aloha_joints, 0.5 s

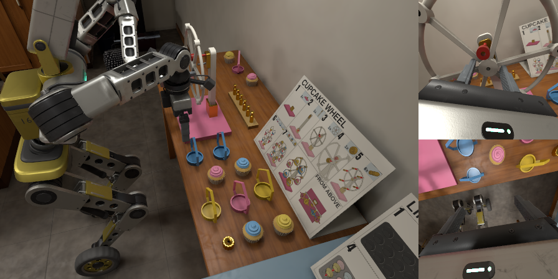R joints -19 132 35 108 -50 87 -144, 374 -278 228, 0 0 -100, 0 -100 0, 110. L joints 130 3 -120 123 -147 96 100, 475 -8 252, 100 -2 -1, -2 -86 -51, 53. Torso joints 236. Base. Camera 274 -897 768, 21 69 -70, 96 -29 0
[2.272, 0.051, -2.097, 2.151, -2.574, 1.675, 1.753, 0.48, -0.328, 2.302, 0.611, 1.878, -0.869, 1.513, -2.509, 1.00, 0.236, 0.000, 0.000, 0.000]

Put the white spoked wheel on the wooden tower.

[2.263, 0.050, -2.130, 2.067, -2.600, 1.593, 1.735, 0.12, -0.334, 2.305, 0.611, 1.872, -0.868, 1.513, -2.512, 1.00, 0.236, 0.000, 0.000, 0.000]
